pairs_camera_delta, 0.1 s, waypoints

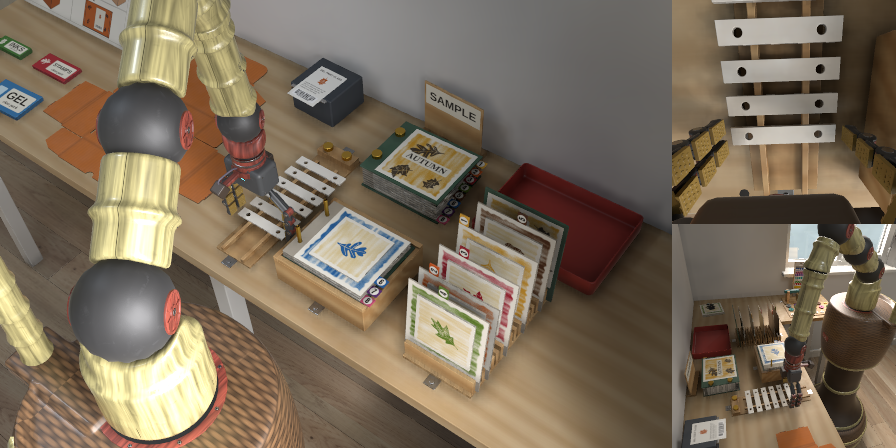R -144 -1 1723, 9 66 75, 78 42 -46, 132. Base. Camera 2075, -8 -66 -75

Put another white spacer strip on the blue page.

position x=+0 y=-1 z=+0 rotation rx=+0.4 ry=-0.2 rz=+0.7 grip=-20 | base forward=+0 left=+0 turn_left=+0.0
